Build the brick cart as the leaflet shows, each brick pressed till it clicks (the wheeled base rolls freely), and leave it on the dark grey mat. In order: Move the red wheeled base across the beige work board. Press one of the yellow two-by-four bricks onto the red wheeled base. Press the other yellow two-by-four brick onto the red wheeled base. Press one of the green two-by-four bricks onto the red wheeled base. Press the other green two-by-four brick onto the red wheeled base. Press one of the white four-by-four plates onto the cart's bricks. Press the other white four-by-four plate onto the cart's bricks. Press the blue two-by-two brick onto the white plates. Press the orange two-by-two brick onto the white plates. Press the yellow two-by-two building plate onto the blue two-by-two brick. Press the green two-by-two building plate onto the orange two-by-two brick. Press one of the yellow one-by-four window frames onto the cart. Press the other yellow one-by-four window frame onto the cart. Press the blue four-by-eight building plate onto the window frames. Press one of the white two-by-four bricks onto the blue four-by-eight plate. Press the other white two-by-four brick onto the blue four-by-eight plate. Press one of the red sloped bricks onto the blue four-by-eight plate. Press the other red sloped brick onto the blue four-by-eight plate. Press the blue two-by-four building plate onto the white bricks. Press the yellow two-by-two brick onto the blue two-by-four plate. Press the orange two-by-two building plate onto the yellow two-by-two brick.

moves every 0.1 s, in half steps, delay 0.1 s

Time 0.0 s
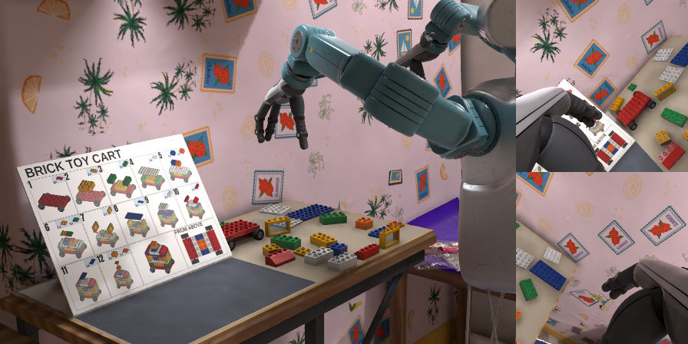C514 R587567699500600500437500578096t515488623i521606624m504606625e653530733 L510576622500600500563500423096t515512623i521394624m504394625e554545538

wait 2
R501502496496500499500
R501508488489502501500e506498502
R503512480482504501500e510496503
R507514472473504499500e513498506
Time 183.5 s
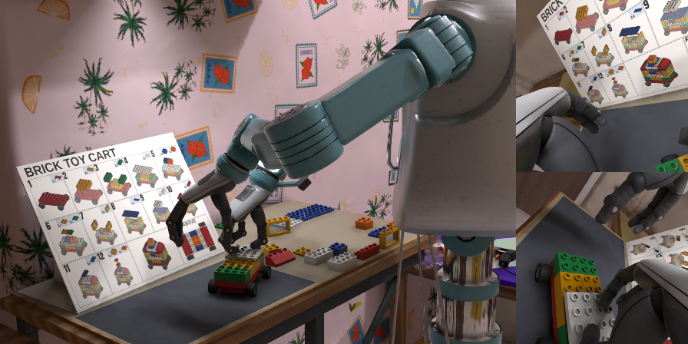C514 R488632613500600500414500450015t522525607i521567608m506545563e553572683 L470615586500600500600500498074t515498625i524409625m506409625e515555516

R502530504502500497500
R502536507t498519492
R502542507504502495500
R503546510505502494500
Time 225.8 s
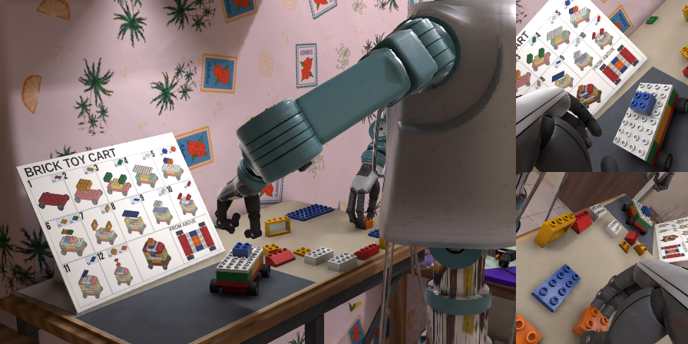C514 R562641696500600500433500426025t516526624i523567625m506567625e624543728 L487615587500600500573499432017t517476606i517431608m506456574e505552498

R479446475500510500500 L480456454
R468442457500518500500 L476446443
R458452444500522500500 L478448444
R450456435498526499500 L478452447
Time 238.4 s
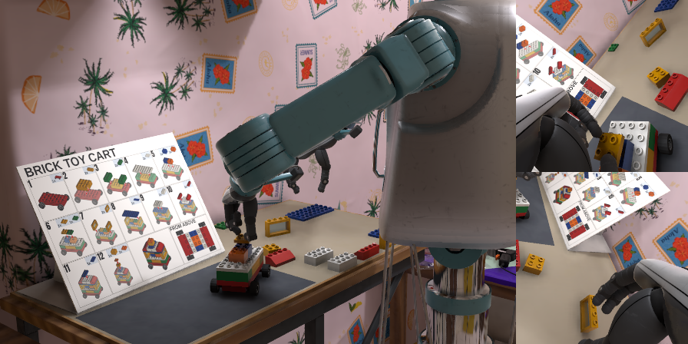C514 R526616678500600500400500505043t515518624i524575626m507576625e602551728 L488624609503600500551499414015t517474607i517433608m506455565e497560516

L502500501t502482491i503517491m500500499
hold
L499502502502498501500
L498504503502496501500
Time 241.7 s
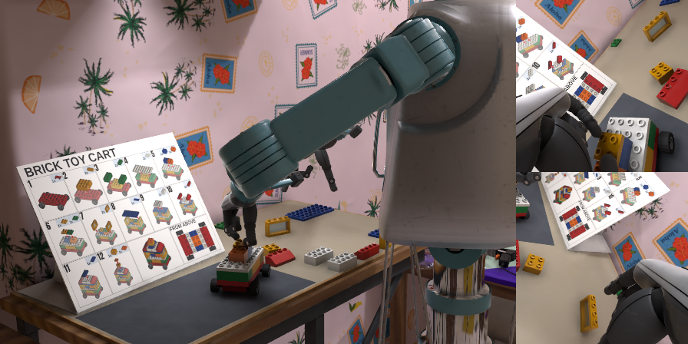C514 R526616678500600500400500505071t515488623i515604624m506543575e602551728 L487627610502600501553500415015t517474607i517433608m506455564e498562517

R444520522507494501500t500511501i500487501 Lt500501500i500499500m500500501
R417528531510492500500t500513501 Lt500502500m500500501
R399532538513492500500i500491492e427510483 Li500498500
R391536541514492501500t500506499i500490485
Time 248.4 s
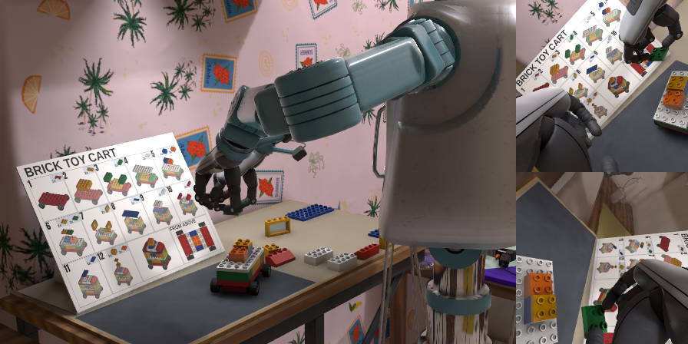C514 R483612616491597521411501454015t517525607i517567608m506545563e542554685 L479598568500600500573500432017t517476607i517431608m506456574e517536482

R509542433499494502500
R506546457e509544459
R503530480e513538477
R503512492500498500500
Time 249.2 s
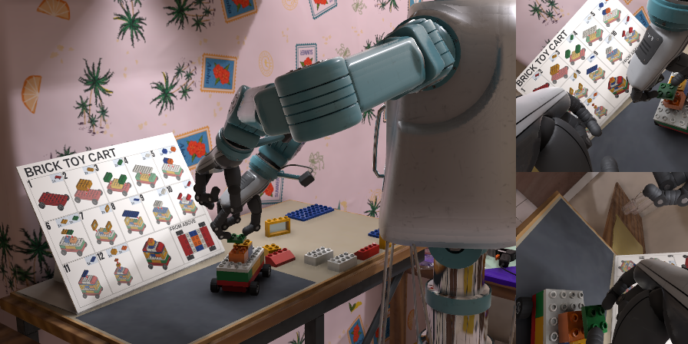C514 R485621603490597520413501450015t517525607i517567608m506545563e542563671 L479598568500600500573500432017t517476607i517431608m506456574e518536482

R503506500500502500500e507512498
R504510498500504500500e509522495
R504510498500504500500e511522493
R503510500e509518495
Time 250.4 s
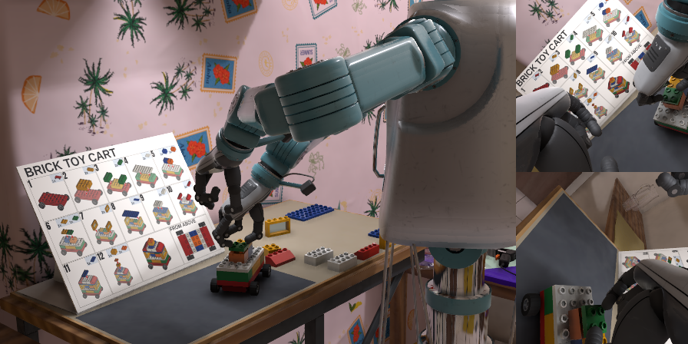C514 R486625603490597521412501452015t518526607i517567608m506545563e544569670 L479598568500600500573500432017t517476607i517431608m506456574e518536482

R502512501
R502516501
R500518503501502498500
R500518503
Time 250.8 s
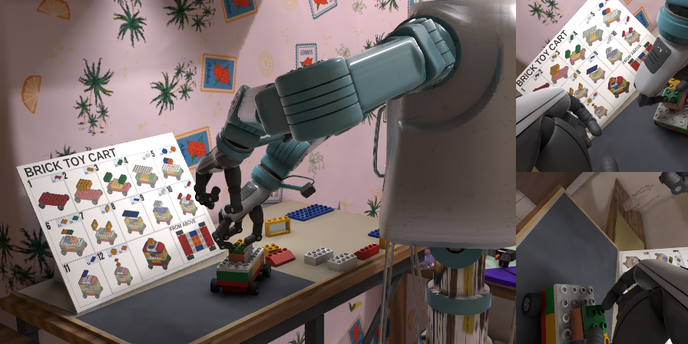C514 R486627603490597520412501452015t516526607i517567608m506545563e545569670 L479598568500600500573500432017t517476607i517431608m506456574e518536482

hold
R502512504
R502504504
R502500504
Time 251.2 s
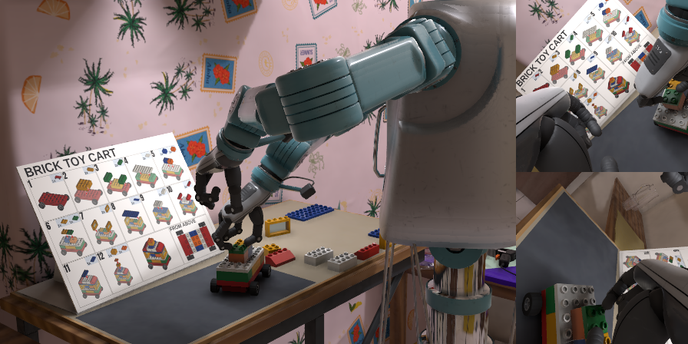C514 R486627603490597521412501452015t517525607i517567608m506545563e545569670 L479598568500600500573500432017t517476607i517431608m506456574e518536482

R502500501500500500500
hold
hold
hold
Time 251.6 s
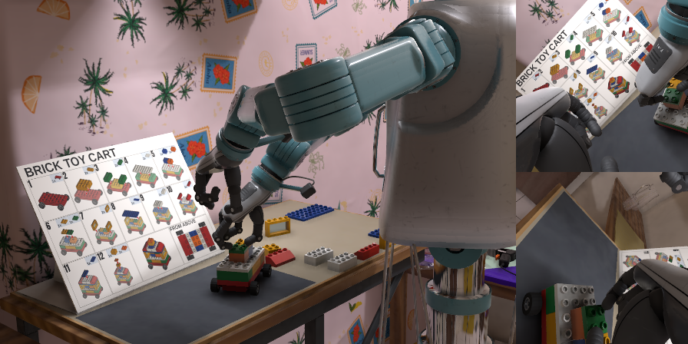C514 R486627603490597521412501452015t517525607i517567608m506545563e545569670 L479598568500600500573500432017t517476607i517431608m506456574e518536482

Rt502515494i502487494
Rt501505498i501495498
Rt500499500i500501500
Rt500498500
Ri500502500
hold
Ri500502500m500499504
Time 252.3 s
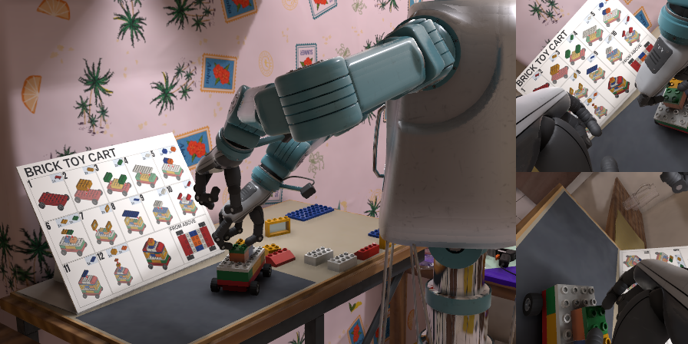C514 R486627603490597521412501452017t517524607i517568608m506545563e545569670 L479598568500600500573500432017t517476607i517431608m506456574e518536482

Rm500499505
hold
Rm500500505
Rt500501499m500500505
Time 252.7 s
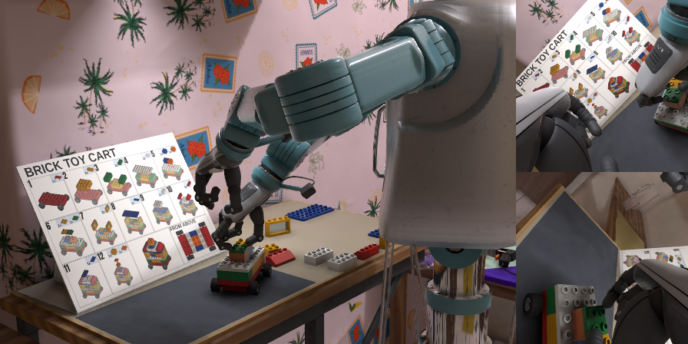C514 R486627603490597521412501452018t517524607i517570608m506544567e545569670 L479598568500600500573500432017t517476607i517431608m506456574e518536482

Rm500500505
hold
Rm500500502
R500498500
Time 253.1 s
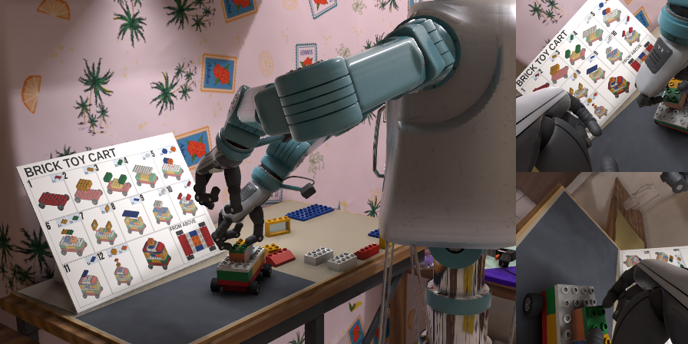C514 R486627603490597521412501452017t517524606i517570608m506543573e545569670 L479598568500600500573500432017t517476607i517431608m506456574e518536482

R500482500
R500464500
R499456502
R499460502
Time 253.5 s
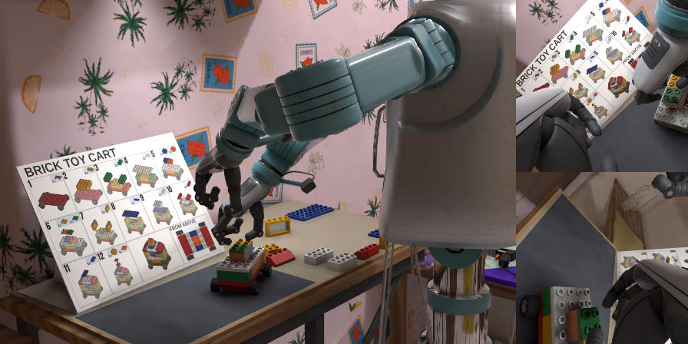C514 R486623603490597520412501452017t517524606i517570608m506543574e544568671 L479598568500600500573500432017t517476607i517431608m506456574e518536482

R500476500
hold
hold
hold
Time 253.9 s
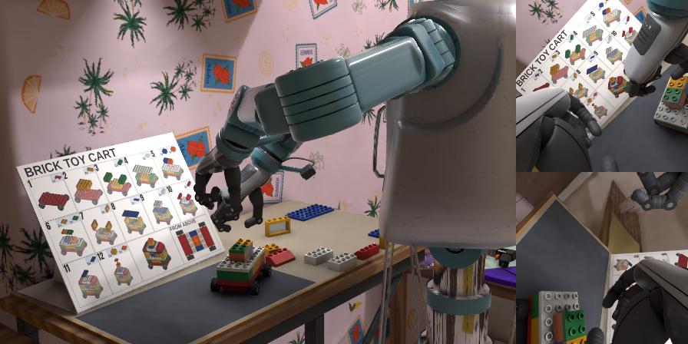C514 R486617603490597521412501452017t517524606i517570608m506543574e543566672 L479598568500600500573500432017t517476607i517431608m506456574e518536482

Rt500499501i499501502
Rt501494509i498508510
Rt501482517i498521517
Rt501472516i499529513
Rt499470508i501524506
Rt499480501
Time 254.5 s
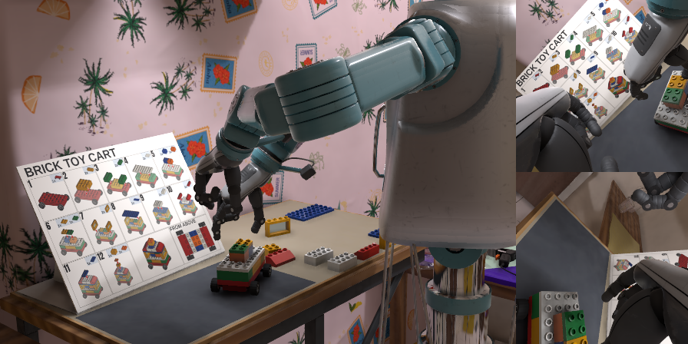C514 R486618603490597521412501452051t518503624i515595625m506543574e543566672 L479598568500600500573500432017t517476607i517431608m506456574e518536482

Rt498491499i501507499
Rt498496499i500503499
hold
hold
hold
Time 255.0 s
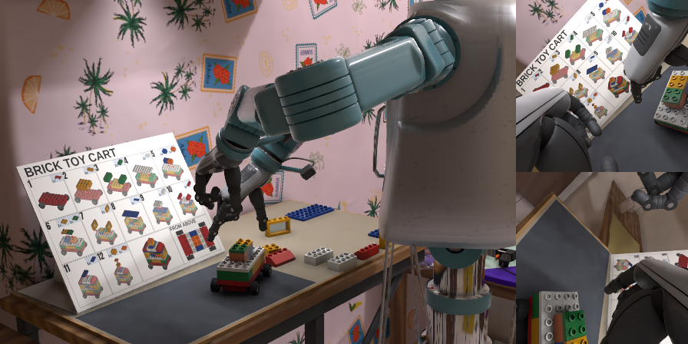C514 R486618603490597521412501452071t515488623i516605624m506543574e543566672 L479598568500600500573500432017t517476607i517431608m506456574e518536482

hold
R508502529498500499500t500510502i499489502
R515504562497500498500e518498565
R522508591492500497500t500509501i500490501e532496592
R526508607492500497500t500505500i500495500
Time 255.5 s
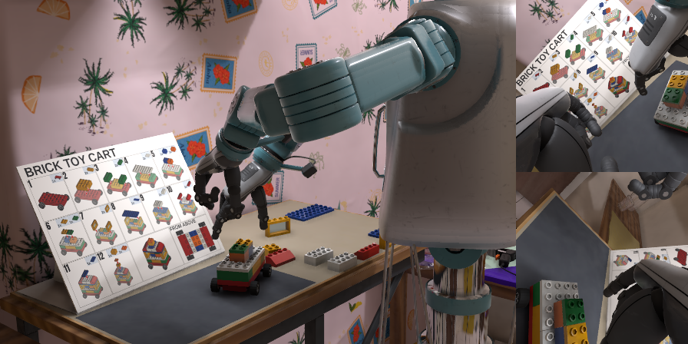C514 R487618609491598520412501452061t515494624i515597625m506543574e545566678 L479598568500600500573500432017t517476607i517431608m506456574e518536482

R528510613491500495500t500504500i500497500
R528512616492498494500t500501500
R528510619492498494500t500507501i500492501m500500499e569478593
R528510619492500497500t500502500i500499500m500500501e572472587
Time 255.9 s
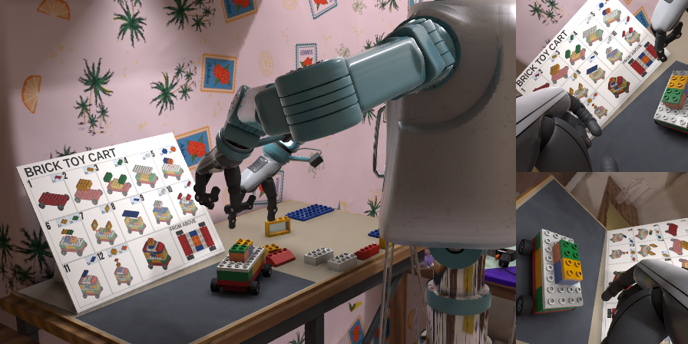C514 R493620633493599514412501452052t515500624i515592625m506543574e557565699 L479598568500600500573500432017t517476607i517431608m506456574e518536482

R528510619492500497500t500506500i500495500m500500499
R528510619492500494500t500499499i500503499m500500501
R528508619492500494500
R528510616491500495500
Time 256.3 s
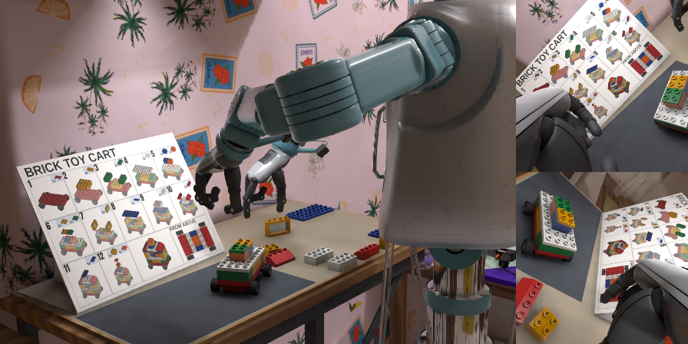C514 R500622658496600508413500451046t515505625i515588626m506543574e573559716 L479598568500600500573500432017t517476607i517431608m506456574e518536482

R526510607491500495500t500499500i500502500
R521514593492500497500
R515526568495500496500
R508536542497500498500e508496503
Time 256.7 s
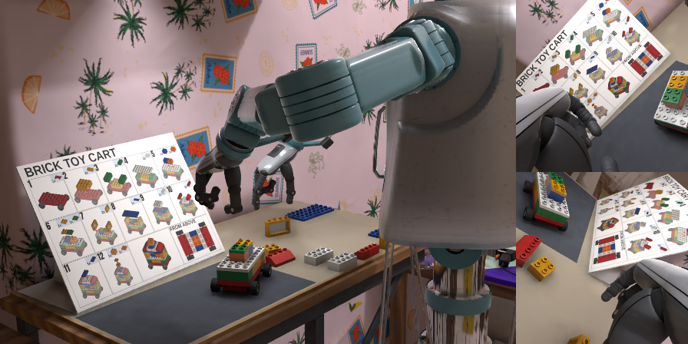C514 R505624680499600501413500451050t515502624i515591625m506543574e586552724 L479598568500600500573500432017t517476607i517431608m506456574e518536482

R505528519
R501510506
hold
hold
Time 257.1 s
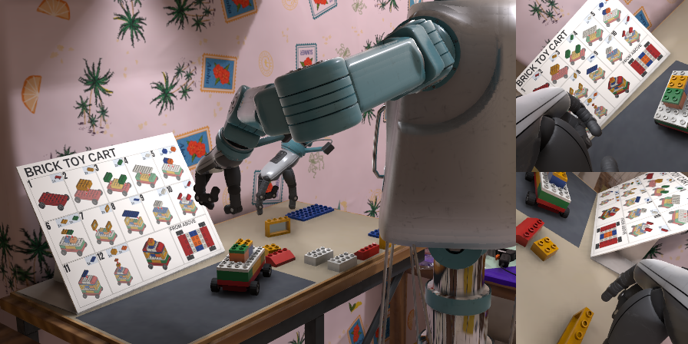C514 R507629686500600500413500451050t515502624i515592625m506543574e587552725 L479598568500600500573500432017t517476607i517431608m506456574e518536482

R504520498500498500500
R507538498500496500500
R506542499
R501534498500498500500
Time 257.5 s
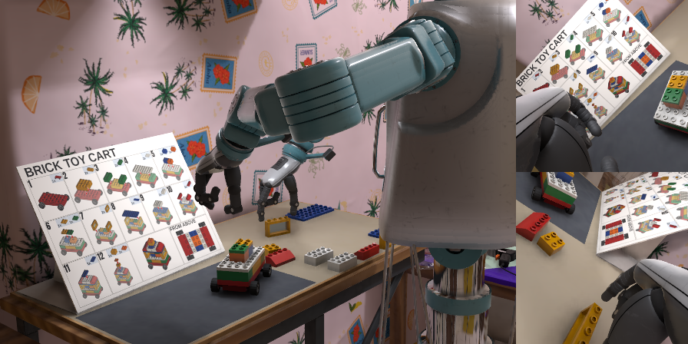C514 R508634685500600500414500450050t515502624i515592625m506543574e587554724 L479598568500600500573500432017t517476607i517431608m506456574e518536482

R500520500
hold
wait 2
Rt500506500i500494500
hold
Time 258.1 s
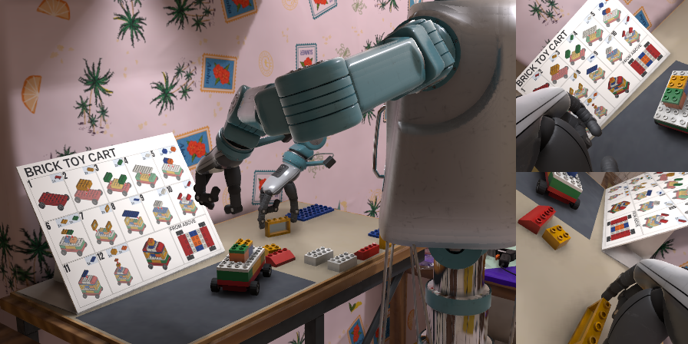C514 R508638685500600500414500449050t515502624i515592625m506543574e586556723 L479598568500600500573500432017t517476607i517431608m506456574e518536482

Ri500494500
Rt500505500i500494500
Rt500505500i500494500
Rt499500500i500499500
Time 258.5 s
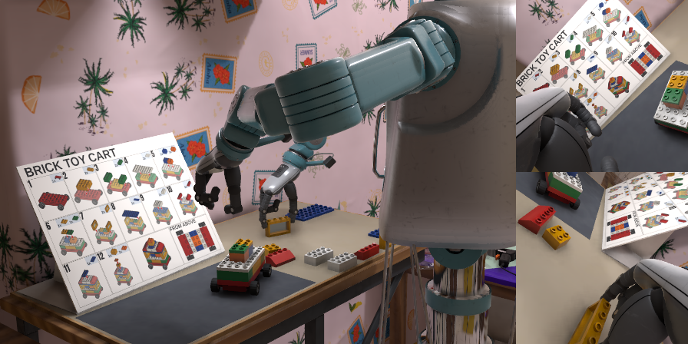C514 R508638685500600500414500449041t515508624i515584625m506543574e586556723 L479598568500600500573500432017t517476607i517431608m506456574e518536482

Rt500514499i501486499m500500498
Rt502528496i503472496m500500497
Rt503540492i504462491
Rm500500497
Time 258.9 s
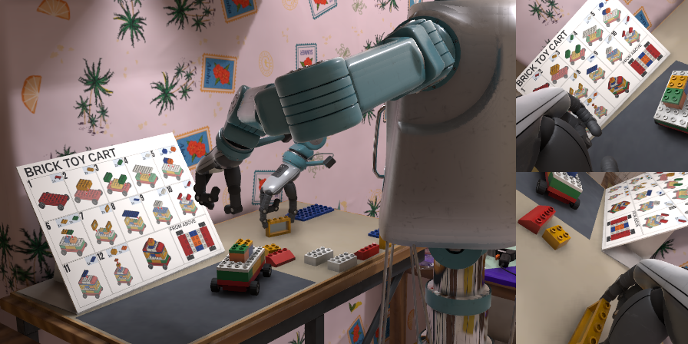C514 R508638685500600500414500449038t515510624i515582625m506543572e586556723 L479598568500600500573500432017t517476607i517431608m506456574e518536482

Rt504540490i504462489m500500497
Ri504462490m500500497
R500502500m500500497
hold
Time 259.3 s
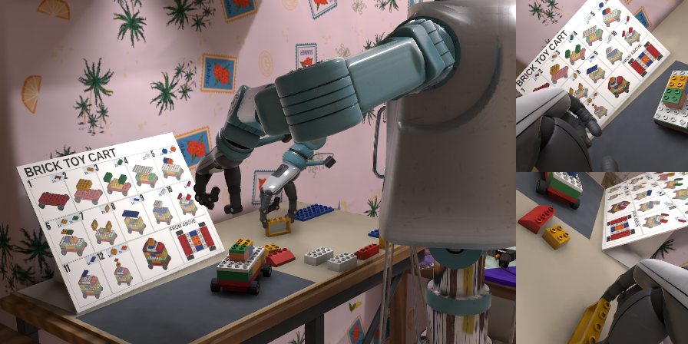C514 R508638685500600500414500449037t516511624i515582625m506544569e586556723 L479598568500600500573500432017t517476607i517431608m506456574e518536482

Rt502539490m500500497
R500496497
R497476485500506500500m500500497
R490456467500514500500
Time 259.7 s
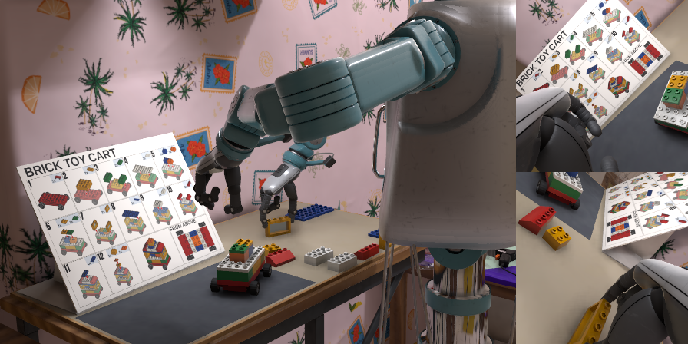C514 R508637685500600500414500449037t516511624i514582625m506544566e586556723 L479598568500600500573500432017t517476607i517431608m506456574e518536482

R485458438500526497500
R480470413500534497500m500501498
R473474395500538500500
R469472387500538503500
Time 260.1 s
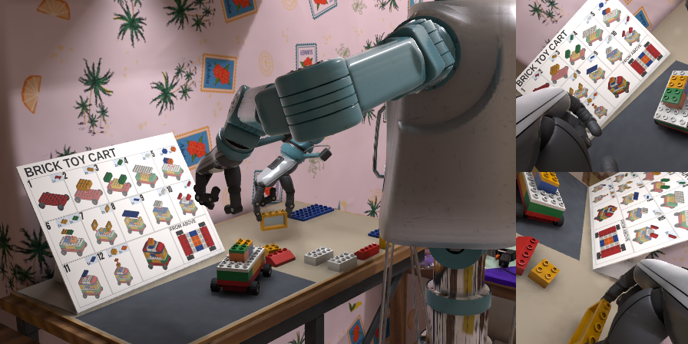C514 R504629670502600500406501467037t516511624i514582625m506544563e583559721 L479598568500600500573500432017t517476607i517431608m506456574e518536482

R469470381500538503500
R470472380500536500500e419544418
R470474380500536500500e416534406
R471474385502536501500e419528396
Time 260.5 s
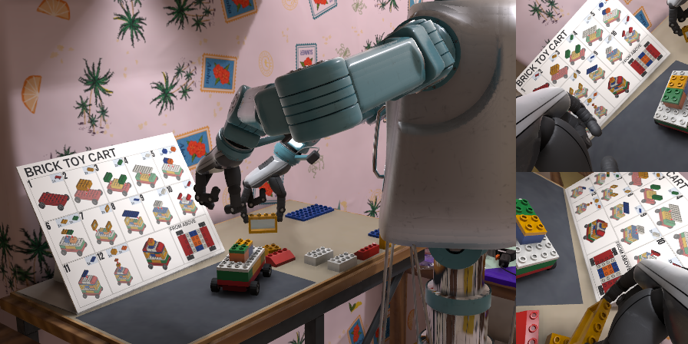C514 R498623645501600500400501494037t516511624i514582625m506545563e570570707 L479598568500600500573500432017t517476607i517431608m506456574e517536482

R474476393500532500500t501539490i506461489
R479480407501528498500
R483496431501524498500
R489514453502520501500
